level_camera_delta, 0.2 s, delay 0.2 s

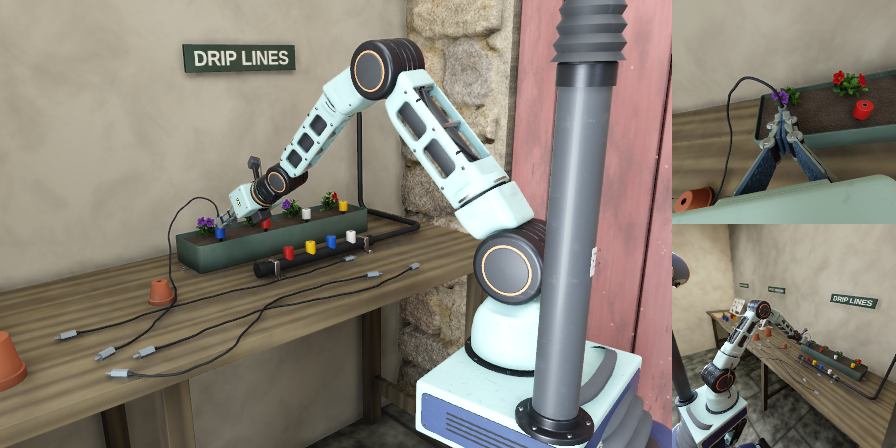R -278 350 1300, -62 50 61, 70 0 71, 0. Base. Camera 471, -1 27 96, 100 2 0

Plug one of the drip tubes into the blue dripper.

R502512501503501502500 B500500500
